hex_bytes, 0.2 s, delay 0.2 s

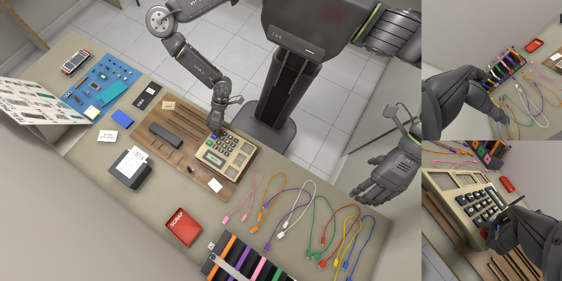R 5 869 382, 0 100 0, -33 0 -94, 0, tips 13 34 90, 17 42 91, 6 37 54, -8 35 48, -18 35 44. L 346 532 104, 0 100 0, 58 0 81, 81, tips 13 10 103, 18 -89 104, 3 -90 105, -11 -90 102, -24 -88 86. Base. Camera 1738, -3 93 36, 100 3 0

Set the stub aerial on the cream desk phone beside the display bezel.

8017F97FD800800800FFF8008008008008008008008008008008008008008008008048107F9800800800000800800800800800800800800800800800800800800800800800800
